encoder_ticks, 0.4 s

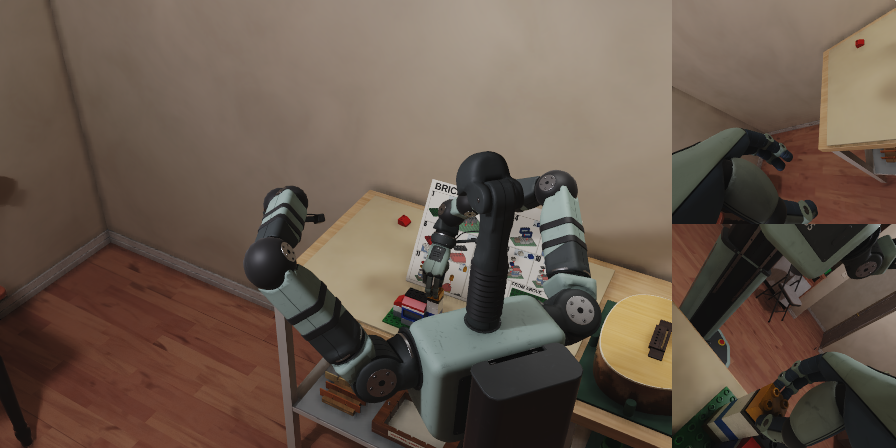R joints 124 23 39 93 20 -63 -133, 437 -97 142, -3 4 -100, -68 73 5, 26, tips 14 19 104, 20 58 105, 5 57 105, -9 37 47. L joints 167 35 24 106 41 -22 -33, 512 273 331, 0 0 -100, -100 8 0, 45, tips 13 -11 104, 20 -68 105, 5 -68 105, -8 -34 55. Torso joints 701. Base. Camera -801 549 1335, 78 -24 -58, -31 -95 -2
3457,2314,2494,3101,2271,1334,537,26,14,19,104,20,58,105,5,57,105,-9,37,47,3953,2448,2316,3255,2517,1797,1677,45,13,-11,104,20,-68,105,5,-68,105,-8,-34,55,701,0,0,2048

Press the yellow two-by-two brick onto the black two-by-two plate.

3435,2318,2513,3095,2307,1344,509,11,16,49,93,18,42,100,5,42,99,-9,37,47,3949,2447,2316,3254,2516,1799,1677,45,13,-10,104,20,-68,105,5,-68,105,-8,-34,55,702,0,0,2048
